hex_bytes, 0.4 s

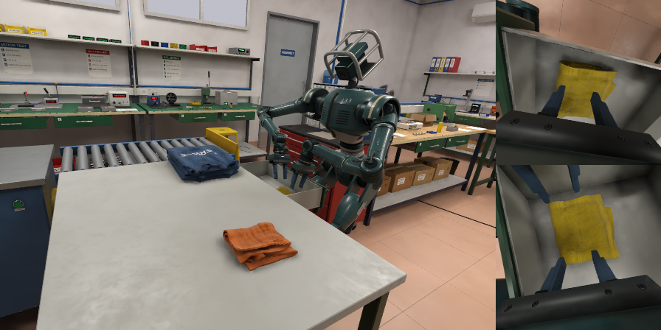R 207 522 1348, 8 88 -47, -89 -15 -44, 49. L 273 517 1231, -20 98 0, -84 -17 -51, 49. Base. Camera 1274, 2 33 94, 100 -6 0

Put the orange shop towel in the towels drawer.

8308246CC84A7F77F88E97EC8256DC84D80580E8DB800800800
